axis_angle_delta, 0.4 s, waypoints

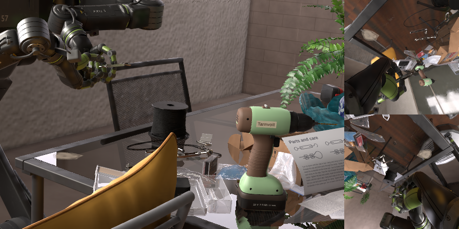R 460 -45 244, 1 100 10, -16 10 -98, 12, tips 15 28 124, 16 66 125, 6 43 74, -10 40 66, -21 39 60. L 467 9 241, 100 2 3, -4 13 99, 0, tips 17 -36 107, 19 -53 108, 6 -45 62, -10 -43 56, -22 -41 51. Camera 1436 -1062 481, -57 78 -24, 80 60 7

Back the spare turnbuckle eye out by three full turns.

right position: 0.0 0.2 0.0; gripper: 0.8; thumb: 0.0 0.5 0.0; index: 0.0 -0.4 0.0; middle: 0.0 0.0 0.0; ring: 0.0 0.0 0.0; little: 0.0 0.0 0.0
left position: 0.0 0.0 0.0; gripper: 0.0; thumb: 0.0 -1.2 -0.7; index: 0.3 1.2 -0.8; middle: 0.0 0.0 0.0; ring: 0.0 0.0 0.0; little: 0.1 0.0 0.0
